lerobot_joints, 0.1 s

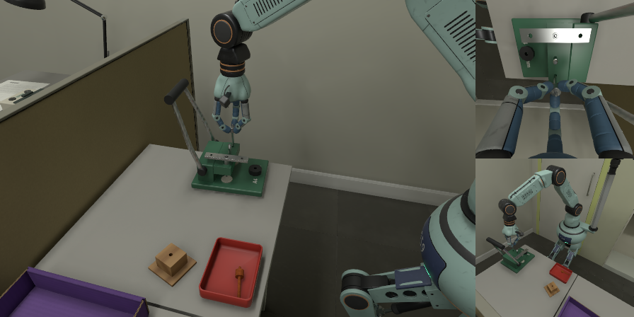R joints 16 31 81 3 57 9, 529 -156 138, 0 -1 -100, 90 -44 0, 11, tips 0 -11 146, 12 7 146, -13 7 146. Torso joints 162. Base. Camera 325 568 557, 21 -79 -57, -97 -26 0
{"j1.pos": 16.0, "j2.pos": 30.6, "j3.pos": 81.4, "j4.pos": 3.1, "j5.pos": 57.1, "j6.pos": 8.8, "grip.pos": 7, "thumb_x.pos": 0.0, "thumb_y.pos": -11.2, "thumb_z.pos": 145.8, "index_x.pos": 12.2, "index_y.pos": 6.9, "index_z.pos": 146.0, "middle_x.pos": -12.6, "middle_y.pos": 7.5, "middle_z.pos": 145.9, "t1.pos": 162.1, "forward.pos": 0.0, "left.pos": 0.0, "turn_left.pos": 0.0}

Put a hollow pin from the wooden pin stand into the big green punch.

{"j1.pos": 15.9, "j2.pos": 30.9, "j3.pos": 81.3, "j4.pos": 3.1, "j5.pos": 56.9, "j6.pos": 8.9, "grip.pos": 0, "thumb_x.pos": 0.0, "thumb_y.pos": 1.8, "thumb_z.pos": 138.7, "index_x.pos": -7.3, "index_y.pos": -3.8, "index_z.pos": 133.6, "middle_x.pos": 6.8, "middle_y.pos": -3.4, "middle_z.pos": 133.4, "t1.pos": 162.1, "forward.pos": -0.1, "left.pos": -0.1, "turn_left.pos": 0.0}
